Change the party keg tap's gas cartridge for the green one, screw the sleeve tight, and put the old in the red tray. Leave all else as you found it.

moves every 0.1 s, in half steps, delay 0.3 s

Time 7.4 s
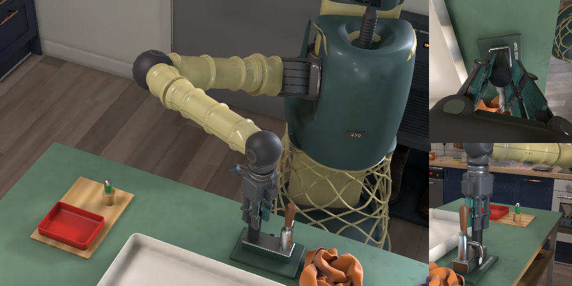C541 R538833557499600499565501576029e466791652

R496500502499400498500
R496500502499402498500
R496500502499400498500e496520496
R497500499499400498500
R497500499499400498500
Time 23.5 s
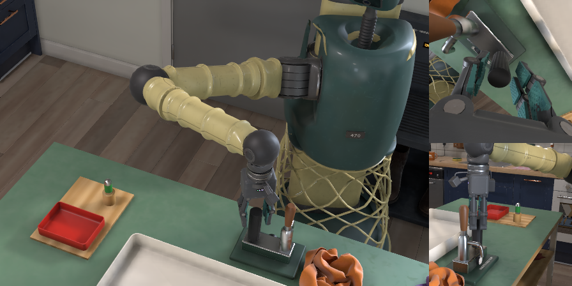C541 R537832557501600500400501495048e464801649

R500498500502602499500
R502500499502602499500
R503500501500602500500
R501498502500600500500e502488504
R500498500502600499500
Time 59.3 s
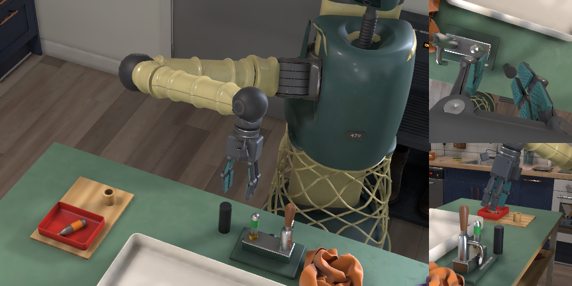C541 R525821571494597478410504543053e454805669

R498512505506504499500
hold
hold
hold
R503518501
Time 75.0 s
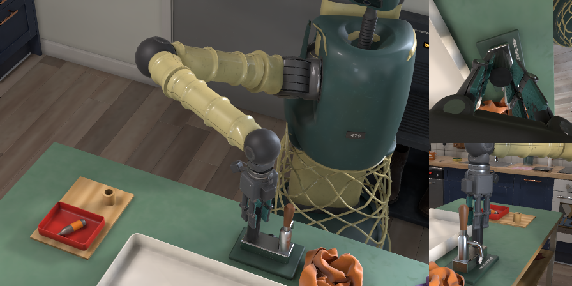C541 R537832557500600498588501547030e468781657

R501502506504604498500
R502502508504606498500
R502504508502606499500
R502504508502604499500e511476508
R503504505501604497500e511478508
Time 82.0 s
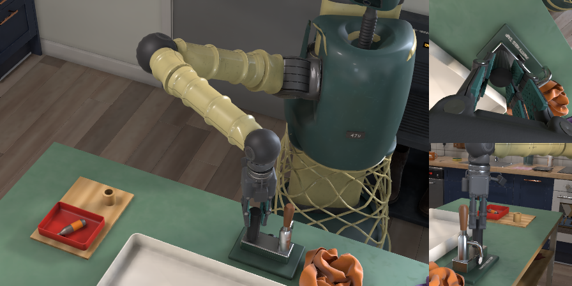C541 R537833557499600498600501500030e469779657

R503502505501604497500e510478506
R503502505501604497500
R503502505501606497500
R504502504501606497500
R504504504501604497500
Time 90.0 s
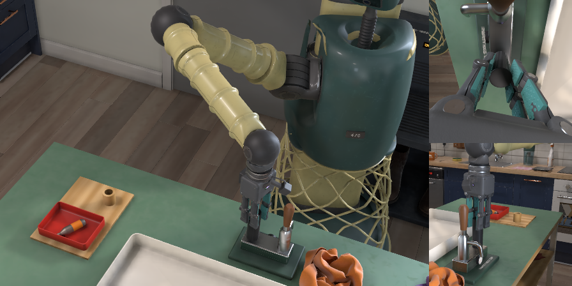C541 R537833558500600499436499424029e479760662

R500498500
R500498500500494500500
R502498499500470500500e489518496
R502500499500442500500
R500500500500418500500
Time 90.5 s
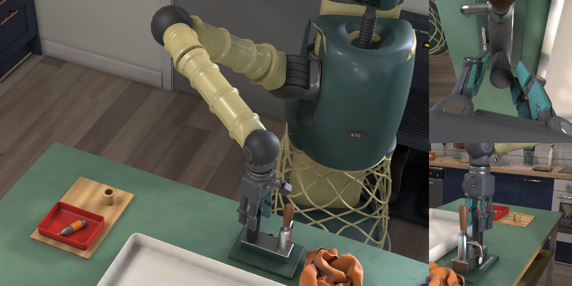C541 R537833558500600499435499424048e479760662

R501498502500402500500
R503500501500396500500
R502500499498394501500
R500500500498394501500
R501498502500394500500e482534491
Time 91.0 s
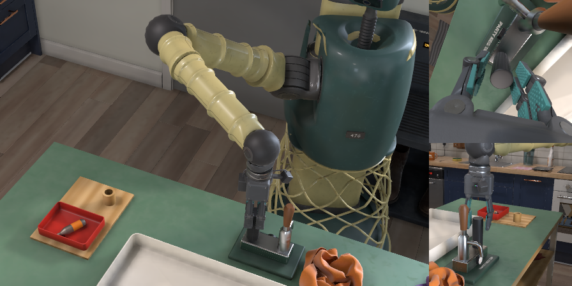C541 R537833558500600499500499400048e475767661

R503500501500398500500
R500500500500400500500
R500498500500400500500
R502500499500400500500
R502500499498400501500
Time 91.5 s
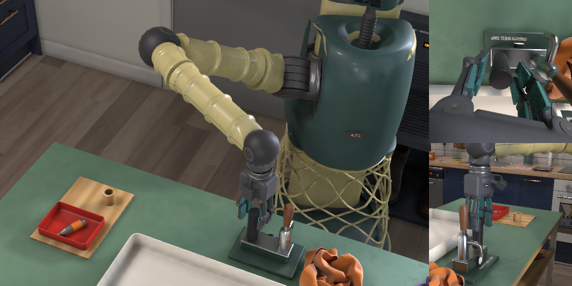C541 R537833558500600499584499446048e471775659

R501500502498398501500e491526491
R501498502501398502500
R502500499501400502500
R502500499500402500500
R501498502500400500500
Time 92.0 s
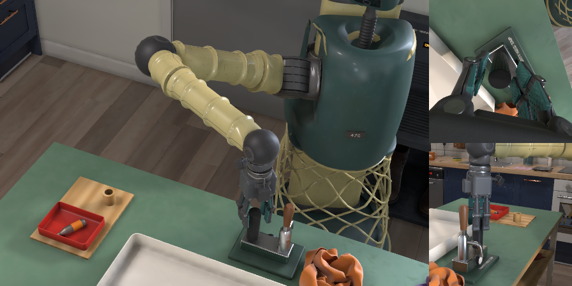C541 R537833558500600499592500540048e468781657

R500498500500398500500
R502500499500400500500e494524492
R503500501500400500500
R501500502500400500500
R502498499498400501500
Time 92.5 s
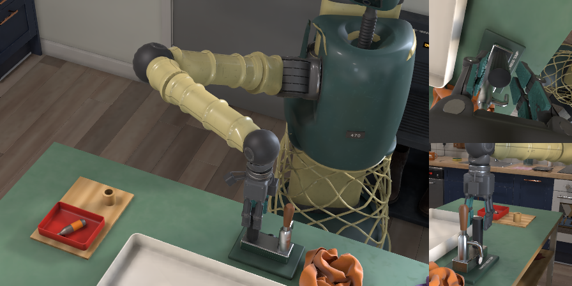C541 R537833558500600499520501598048e467786655

R502498499498398501500
R501500502501408502500
R501500502501428502500
R502500499500454500460
R502500499500478500460
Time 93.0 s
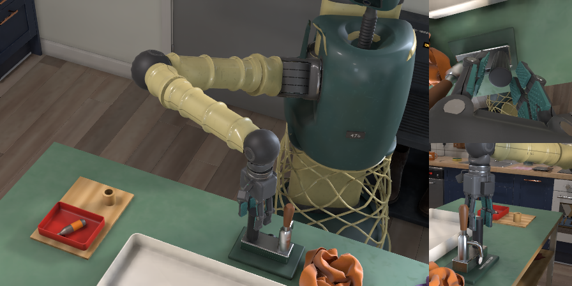C541 R537833558500600499431501572048e465791654

R500498500500496500460
R501498502500500500490
R501498502500512500490
R501498502500538500490e500500500
R501498502500566500500
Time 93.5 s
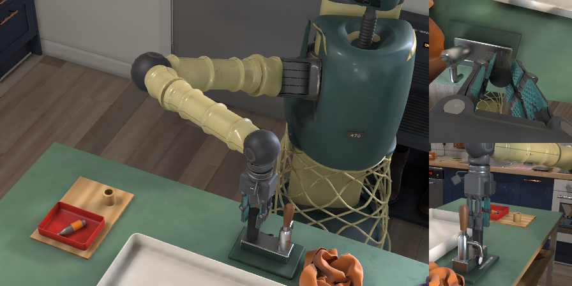C541 R537833558500600499413500549029e465793653

R501500502500586500500
R501500502500598500500
R501500502500604500500
R499500503500604500500
R499500503500604500500e501490506
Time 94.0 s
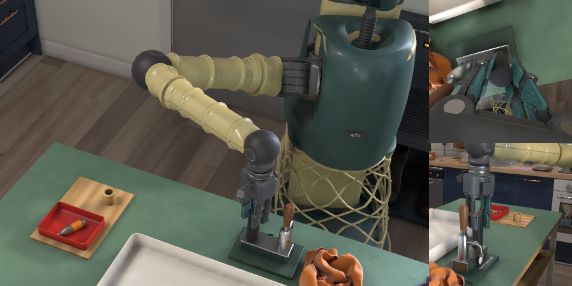C541 R537833558500600499451501587029e465791653

R499500503500604500500
R499500503499604498500
R500500504499604498500
R500502504500604500500
R500502504500604500500
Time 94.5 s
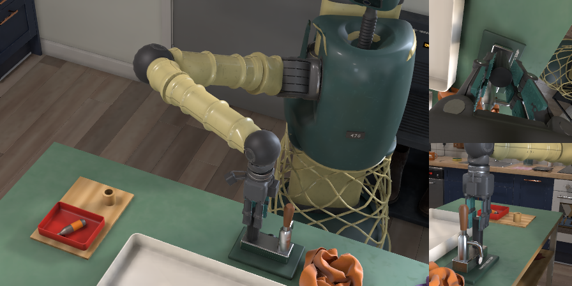C541 R537833558500600499545501589029e467787655

R500502504500604500500
R501502506500604500500e504484507
R501502506500604500500
R503502505499604498500
R503502505499604498500
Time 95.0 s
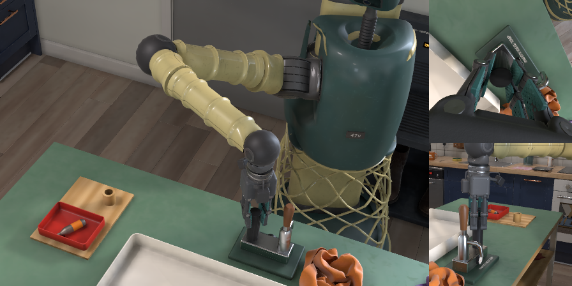C541 R537833557500600499599500512029e469780657

R503504505499604498500
R503504505499604498500
R503504505499602498500e509480509
R503504505500604500500
R504504504499600498500
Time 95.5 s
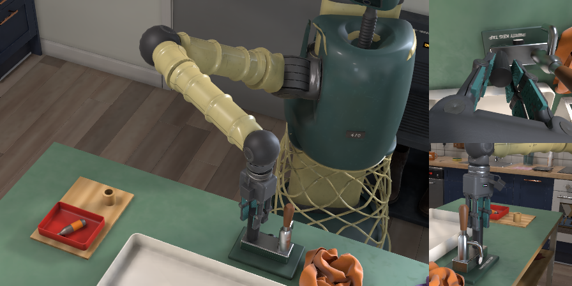C541 R537833558500600499564499423029e471774659

R504504503499596498500
R504504503500586500500
R504504503500570500500e510482506
R504504503500556500500
R504504503500546500500
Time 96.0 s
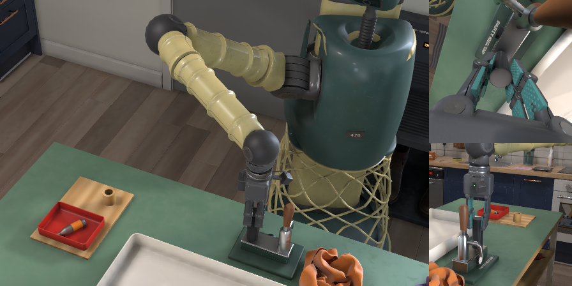C541 R537833558500600499477499403029e475766661

R504504503500532500500
hold
hold
R502504504500506500527
hold
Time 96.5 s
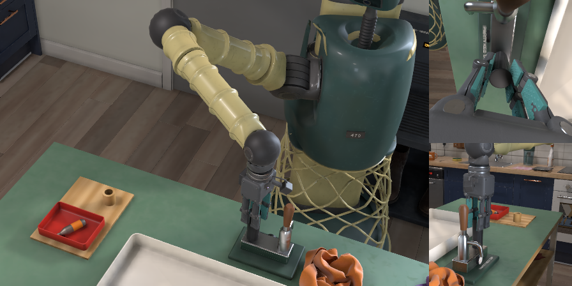C541 R537833558499600499441499419029e478762662

hold
hold
R502496499
R502476499
R501450502
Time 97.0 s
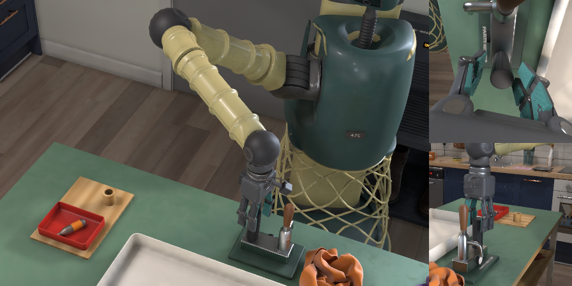C541 R537834558499600499439499420056e478762662

R504424507496494500500
R504410513490484503507
R506420526481472507500e483492546
R509442536474460511510e469508558
R510460542471454514500
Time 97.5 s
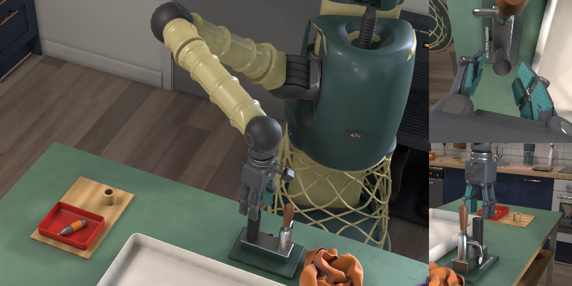C541 R537821559499600496442497419056e479759665

R510468542472454516505e461524557
R512472543471456519500e450550538
R510472542472458520504e443576520
R507476537477462520500e451576509
R507478532479466521500e466554512
